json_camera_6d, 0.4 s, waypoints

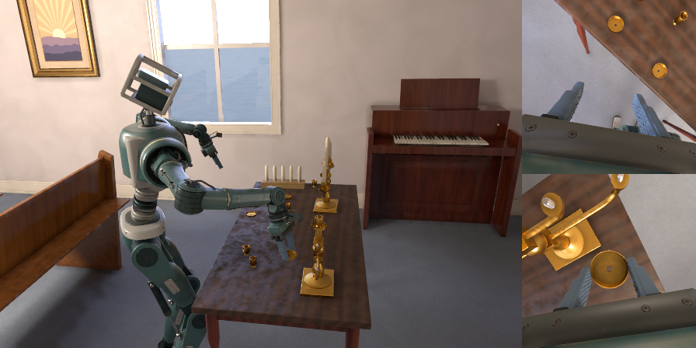R 95 269 1416, 25 94 22, -44 32 -84, 54. L -227 -53 2193, 42 80 43, 33 31 -89, 73. Base. Camera 930, -3 -94 -34
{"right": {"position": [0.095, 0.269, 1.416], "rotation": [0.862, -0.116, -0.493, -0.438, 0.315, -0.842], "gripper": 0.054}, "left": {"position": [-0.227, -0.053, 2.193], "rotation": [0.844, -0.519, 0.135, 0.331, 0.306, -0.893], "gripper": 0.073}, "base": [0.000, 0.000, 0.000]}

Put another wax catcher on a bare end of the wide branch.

{"right": {"position": [0.138, 0.271, 1.354], "rotation": [0.873, -0.127, -0.471, -0.416, 0.310, -0.855], "gripper": 0.044}, "left": {"position": [-0.227, -0.053, 2.193], "rotation": [0.844, -0.518, 0.136, 0.331, 0.307, -0.892], "gripper": 0.073}, "base": [0.000, 0.000, 0.000]}
